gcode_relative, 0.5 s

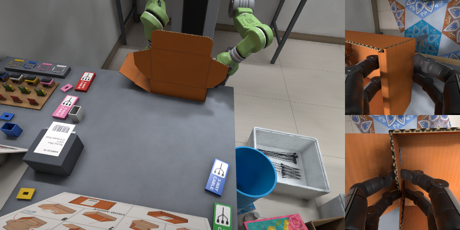R 516 -109 32, -1 0 -100, 5 100 0, 0, tips 18 -11 145, 18 3 143, -18 7 146, -18 -6 145. L 496 111 36, -2 -54 -84, 4 84 -54, 34, tips 19 25 146, 18 -26 147, -18 -25 147, -18 25 146. Base. Camera 1183 46 634, -61 -7 -79, -16 99 3

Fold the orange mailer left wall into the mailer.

T2 G91 G1 X-5.1 Y0.8 Z0.3 A-0.2 B0.3 C0.1 S26.6
T2 M100 (thumb) 0.0 -7.1 0.5
T2 M100 (ring) 0.0 -7.2 0.5
